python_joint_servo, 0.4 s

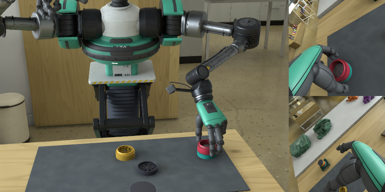R joints 109 59 -52 124 -109 95 -46, 491 -150 456, 55 65 -52, 65 -73 -22, 96, tips 15 -12 123, 24 105 124, 6 106 125, -10 40 66, -22 39 60. L joints 96 62 -102 112 44 -66 82, 549 249 34, 0 -1 -100, -96 -29 0, 80, tips 15 1 124, 24 -94 125, 6 -94 125, -10 -40 66, -21 -39 60. Torso joints 201. Camera 1527 -17 590, -93 7 -36, 8 100 -1
right.servo_j([1.899, 1.027, -0.902, 2.172, -1.897, 1.653, -0.809])
right.gripper.move(0.096)
right.move_thumb(0.015, -0.012, 0.123)
right.move_index(0.024, 0.105, 0.124)
right.move_middle(0.006, 0.106, 0.125)
right.move_ring(-0.010, 0.040, 0.066)
right.move_little(-0.022, 0.039, 0.060)
left.servo_j([1.669, 1.074, -1.785, 1.953, 0.763, -1.144, 1.427])
left.gripper.move(0.080)
left.move_thumb(0.015, 0.001, 0.124)
left.move_index(0.024, -0.094, 0.125)
left.move_middle(0.006, -0.094, 0.125)
left.move_ring(-0.010, -0.040, 0.066)
left.move_little(-0.021, -0.039, 0.060)
torso.move(0.201)

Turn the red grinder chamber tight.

right.move_middle(0.005, 0.106, 0.125)
right.move_little(-0.021, 0.039, 0.060)
left.servo_j([1.608, 0.754, -1.683, 1.687, 0.911, -1.762, 2.190])
left.move_index(0.024, -0.095, 0.125)
left.move_middle(0.006, -0.095, 0.125)
